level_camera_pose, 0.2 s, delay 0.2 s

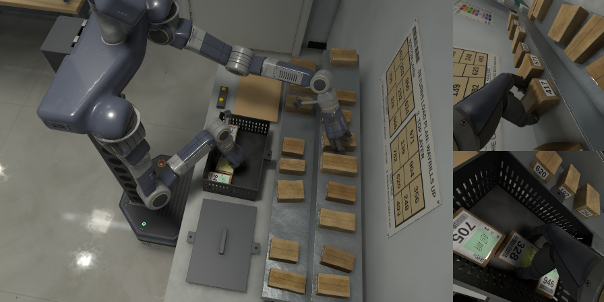R 14 1255 641, -33 94 8, 92 34 -20, 68, tips 15 6 124, 24 89 125, 7 89 125, -10 41 66, -21 39 59. L 410 1106 643, 52 85 -1, 3 0 100, 54, tips 15 -12 125, 24 -81 126, 6 -82 125, -10 -40 66, -21 -39 59. Base. Camera 1312, 0 88 47, 100 0 0
R503814410467594508592534480068t500500500i500500500m500500500r500500500l500500500 L603776411552585499503500600054t500500500i500500500m500500500r500500500l500500500 B500500500

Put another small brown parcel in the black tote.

R503814410467594508592534480048t500516500i500493500m500493499r500500497l500500497 L602776411552585499503500600038t501486498i499505499m500508499r500500495l501500496
